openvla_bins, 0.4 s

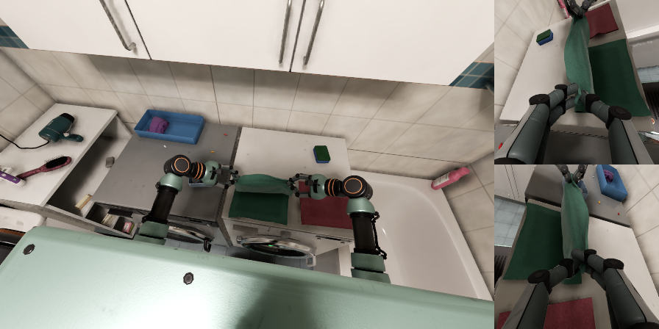R 176 81 720, -67 3 74, 13 -98 16, 0, tips 0 -1 144, 12 0 144, -12 10 148. L -52 54 737, 74 20 64, -13 98 -16, 0, tips 0 10 146, 12 -5 148, -12 -6 147. Base. Head 9 57. Camera 1640, 0 -54 -84

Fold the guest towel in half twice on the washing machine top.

137 72 136 108 122 131 1 128 128 128 128 128 128 128 128 128 136 71 137 107 130 129 0 128 128 128 128 128 128 128 128 128 128 128 128 128 128
